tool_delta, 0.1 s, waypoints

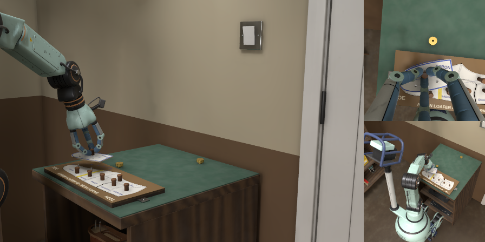R -279 340 1316, 24 94 25, 32 17 -93, 10, tips 0 -11 147, 11 6 146, -13 7 147. Base. Camera 414, 0 19 98, 100 0 0

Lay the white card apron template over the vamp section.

R492503513500499501490t500506497i493495497m508495496 B500500500
